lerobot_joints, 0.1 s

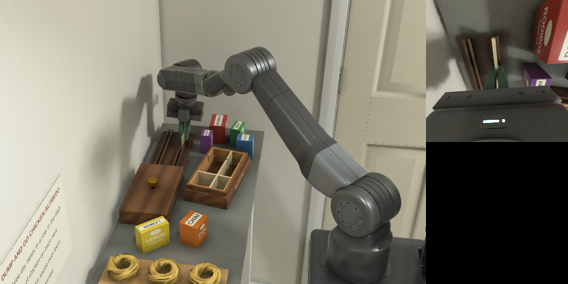R joints 40 69 36 3 72 -132, 586 -512 40, 7 1 -100, -100 -1 -7, 4. Torso joints 511. Base. Camera 236 1139 1051, 13 -84 -52, -99 -16 0
{"j1.pos": 40.0, "j2.pos": 69.4, "j3.pos": 35.7, "j4.pos": 2.9, "j5.pos": 72.0, "j6.pos": -131.5, "grip.pos": 4, "t1.pos": 510.8, "forward.pos": 0.0, "left.pos": 0.0, "turn_left.pos": 0.0}

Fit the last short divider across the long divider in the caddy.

{"j1.pos": 39.9, "j2.pos": 68.2, "j3.pos": 35.4, "j4.pos": 2.8, "j5.pos": 73.4, "j6.pos": -131.4, "grip.pos": 0, "t1.pos": 510.9, "forward.pos": 0.0, "left.pos": 0.1, "turn_left.pos": 0.0}
